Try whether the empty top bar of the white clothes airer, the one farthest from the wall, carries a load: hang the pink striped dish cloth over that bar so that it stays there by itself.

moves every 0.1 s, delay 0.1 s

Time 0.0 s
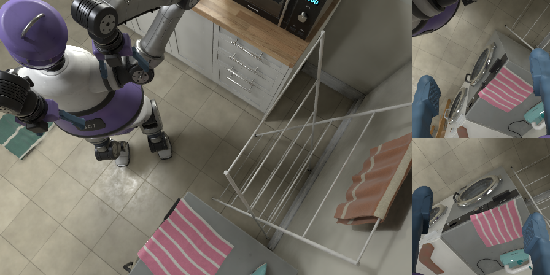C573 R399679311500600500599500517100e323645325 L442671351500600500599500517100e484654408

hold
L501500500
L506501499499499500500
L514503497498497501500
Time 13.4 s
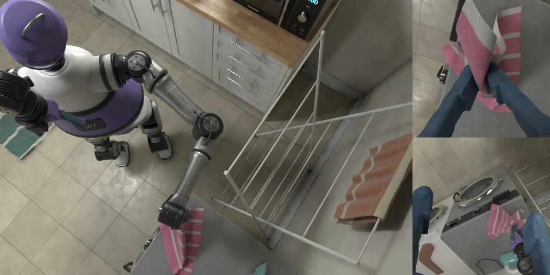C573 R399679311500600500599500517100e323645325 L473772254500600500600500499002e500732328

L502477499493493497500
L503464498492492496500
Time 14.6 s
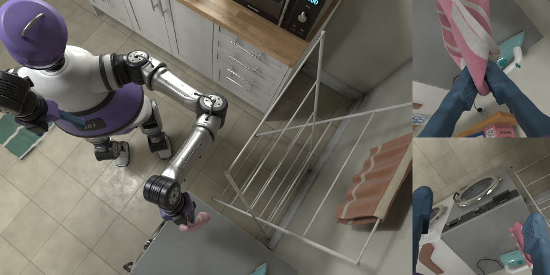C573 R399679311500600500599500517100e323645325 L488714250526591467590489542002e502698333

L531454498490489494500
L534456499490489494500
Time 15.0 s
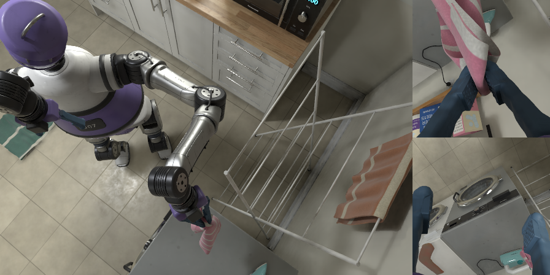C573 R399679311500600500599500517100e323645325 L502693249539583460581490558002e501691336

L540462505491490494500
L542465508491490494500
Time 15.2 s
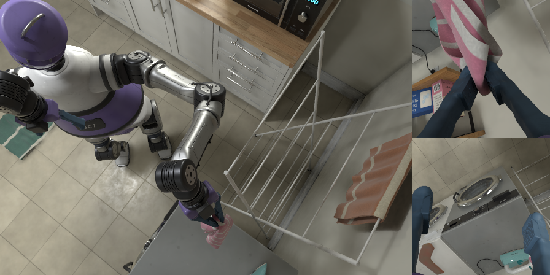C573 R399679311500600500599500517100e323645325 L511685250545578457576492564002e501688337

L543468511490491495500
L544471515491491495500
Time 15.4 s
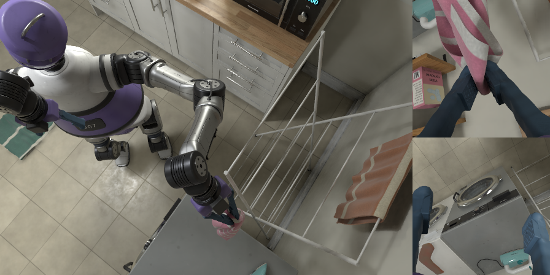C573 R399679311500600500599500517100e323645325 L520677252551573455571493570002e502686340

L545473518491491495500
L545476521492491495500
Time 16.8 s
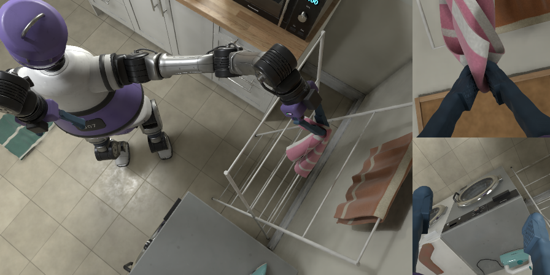C573 R399679311500600500599500517100e323645325 L572663306564561454558500581002e517695373

L487516548502500502500
L478518541502500502500
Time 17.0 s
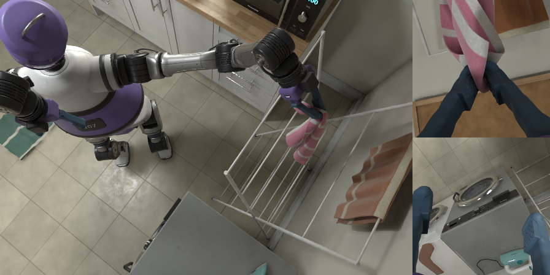C573 R399679311500600500599500517100e323645325 L570667321564562454558500581002e520703384

L472520532502500503500
L479514519
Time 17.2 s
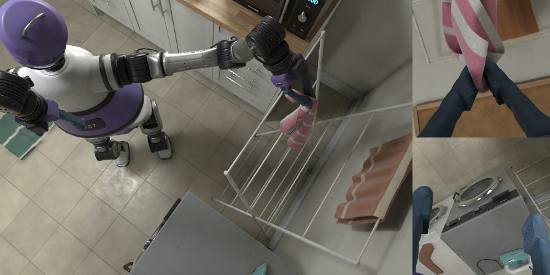C573 R399678311500600500599500517100e323645325 L565671329563563455558500581002e521709389

L490507507
L495505502
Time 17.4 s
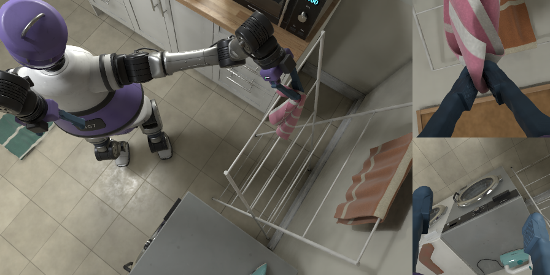C573 R399678311500600500599500517100e323645325 L562673332562564455558500581002e521710390

L496504502
L496504503501500501500
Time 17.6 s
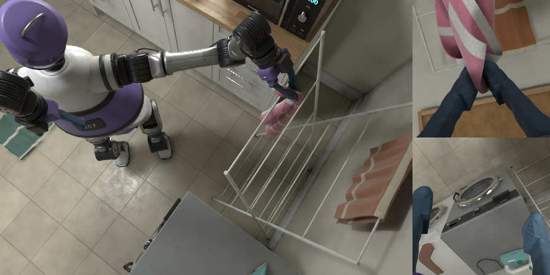C573 R399679311500600500599500517100e323645325 L560675333562565456558500581002e521711391

L495504503
L495504502
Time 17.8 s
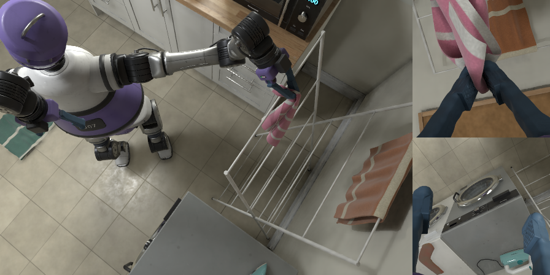C573 R399679311500600500599500517100e323645325 L559675334562565456558500581002e521712392

L496504502500500501500
L496504503
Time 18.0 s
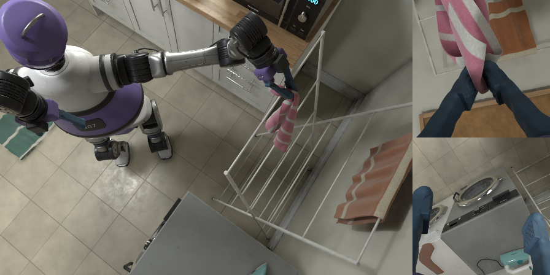C573 R399679311500600500599500517100e323645325 L558676334561565456558500581002e521713393

L496503503
L496504503
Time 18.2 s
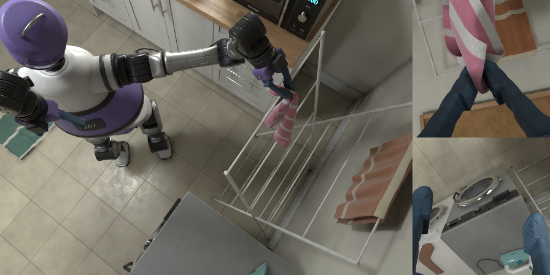C573 R399679311500600500599500517100e323645325 L557677335561566456558500581002e521713393

L496506502
L496506502
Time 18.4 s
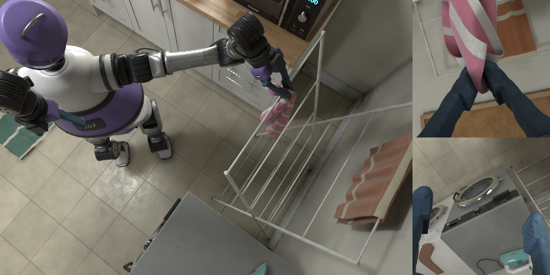C573 R399679311500600500599500517100e323645325 L556678336561566456558500581002e520715394

L496504503
Re500500500 L491508507501500501500e498503515
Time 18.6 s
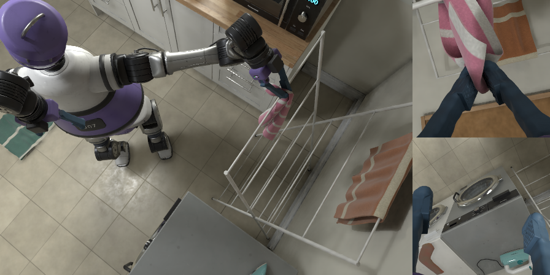C573 R399679311500600500599500517100e323645325 L556679336561566456558500581002e520715395

L482521513501500502500e493506533
L475535519502500502500
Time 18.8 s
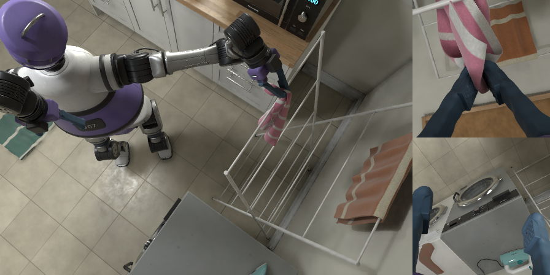C573 R399679311500600500599500517100e323645325 L554681337560566456558501581002e520717399

L473543521502500502500e480509564
L480541515502500502500e477502558
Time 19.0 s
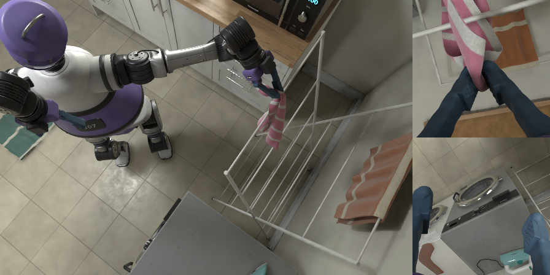C573 R400679311500600500599500517100e323645325 L548690342560568458558499582002e515719413

L488542508502501503500e474500550
L492543504502501503500e477504537
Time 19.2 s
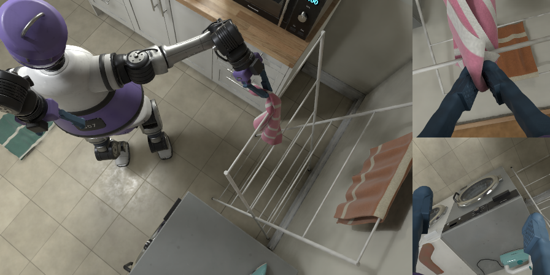C573 R399678311500600500599500517100e323645325 L545699344560569459558499582002e510719425

L496542503501500503500e482508526
L499540502501500503500e485510521
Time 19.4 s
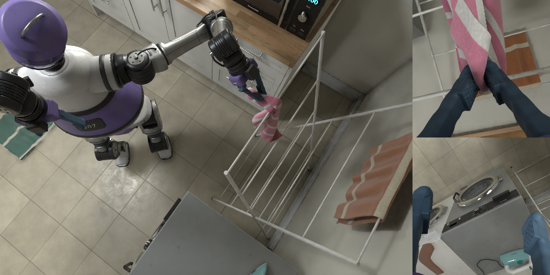C573 R399678311500600500599500517100e323645325 L543706345558570459558499581002e508719428

L501538499501501503500e488507515
L502535497501501503500e491505510
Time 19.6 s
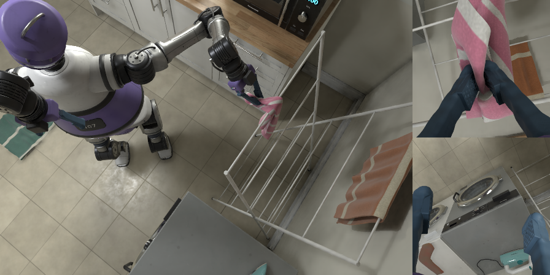C573 R399678311500600500599500517100e323645325 L543717345557572460558500581002e503722434

L503532498501500502500e492504509
L503528499501500501500e493501507
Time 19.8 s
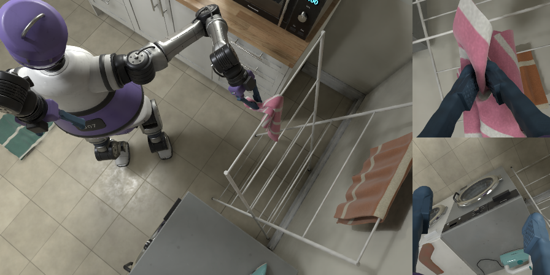C573 R399678311500600500599500517100e323645325 L544725345555573460558500581002e501723436

L502525499501500501500e495502505
L502518499
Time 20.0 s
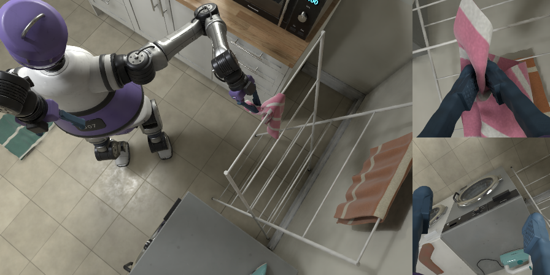C573 R399679311500600500599500517100e323645325 L544730344555574461558500581002e500723437

L501509499
hold
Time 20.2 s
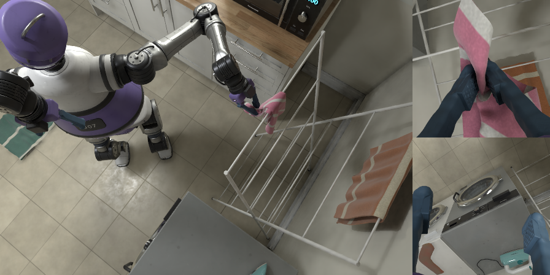C573 R399679311500600500599500517100e323645325 L545734344555574461558500581002e499724438

hold
hold
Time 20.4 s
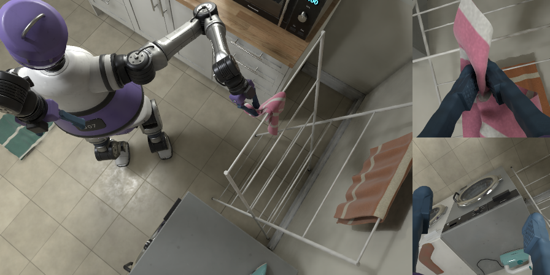C573 R399678311500600500599500517100e323645325 L545735344555574461558500581002e499724438

hold
hold
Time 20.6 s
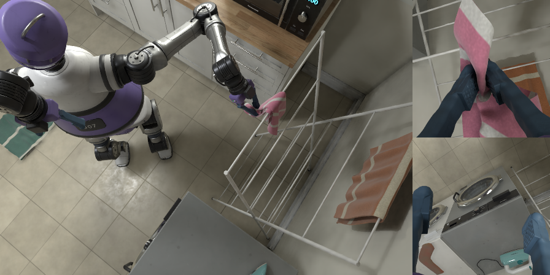C573 R399678311500600500599500517100e323645325 L545734344555574461558500581002e499724438

hold
hold
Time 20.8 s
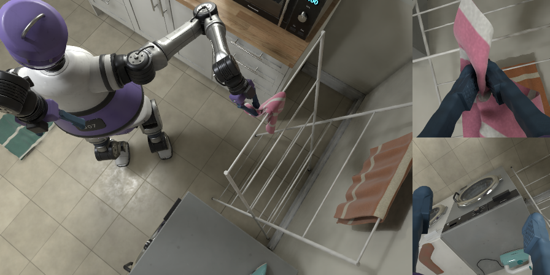C573 R399679311500600500599500517100e323645325 L545734344555574461558500581002e499724438

hold
hold
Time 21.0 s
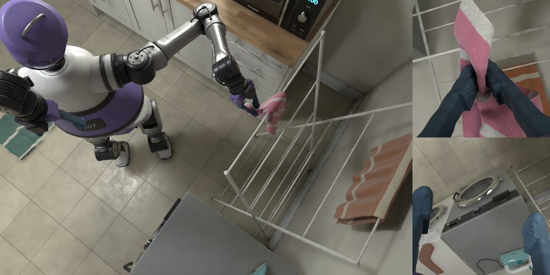C573 R399679311500600500599500517100e323645325 L545734344555574461558500581002e499724438

hold
hold
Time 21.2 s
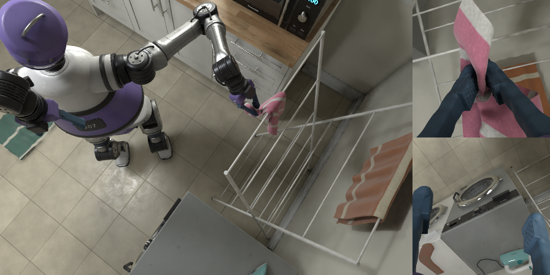C573 R399679311500600500599500517100e323645325 L545734344555574461558500581002e499724438

hold
hold
